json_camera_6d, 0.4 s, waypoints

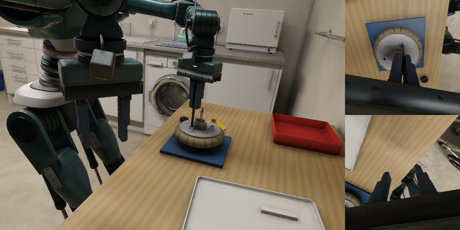R -109 34 392, -7 92 38, -87 13 -48, 49. L 63 -31 672, -7 92 38, -77 -29 56, 5. Base. Camera 371, 6 -92 -38
{"right": {"position": [-0.109, 0.034, 0.392], "rotation": [0.491, 0.365, -0.791, -0.868, 0.133, -0.478], "gripper": 0.049}, "left": {"position": [0.063, -0.031, 0.672], "rotation": [-0.628, 0.251, -0.736, -0.775, -0.290, 0.562], "gripper": 0.005}, "base": [0.000, 0.000, 0.000]}

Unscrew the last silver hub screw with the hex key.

{"right": {"position": [-0.109, 0.034, 0.392], "rotation": [0.491, 0.365, -0.791, -0.868, 0.133, -0.478], "gripper": 0.049}, "left": {"position": [0.061, -0.032, 0.673], "rotation": [-0.271, 0.344, -0.899, -0.960, -0.163, 0.227], "gripper": 0.000}, "base": [0.000, 0.000, 0.000]}
